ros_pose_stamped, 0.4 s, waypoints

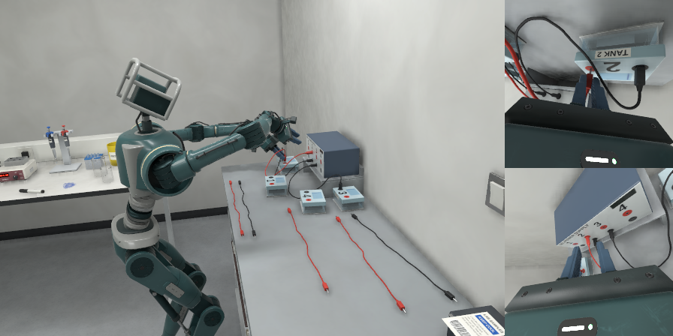R 663 -15 250, 80 21 -57, -21 -79 -58, 30. L 705 225 88, 50 -50 -70, 71 71 0, 11. Base. Camera -166 -1569 765, 34 88 -34, 92 -38 -6
right_pose: {position: {x: 0.6632, y: -0.0145, z: 0.2500}, orientation: {x: -0.855, y: 0.233, z: -0.403, w: 0.230}}
right_gripper: {position: 0.0298}
left_pose: {position: {x: 0.7054, y: 0.2246, z: 0.0877}, orientation: {x: 0.355, y: 0.851, z: -0.146, w: 0.358}}
left_gripper: {position: 0.0108}
base: {forward: 0.0000, left: 0.0000, turn_left: 0.000}

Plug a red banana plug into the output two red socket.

right_pose: {position: {x: 0.6637, y: -0.0145, z: 0.2495}, orientation: {x: -0.855, y: 0.233, z: -0.402, w: 0.230}}
left_pose: {position: {x: 0.7049, y: 0.2258, z: 0.0752}, orientation: {x: 0.355, y: 0.852, z: -0.146, w: 0.358}}
left_gripper: {position: 0.0000}
base: {forward: 0.0001, left: 0.0000, turn_left: 0.000}
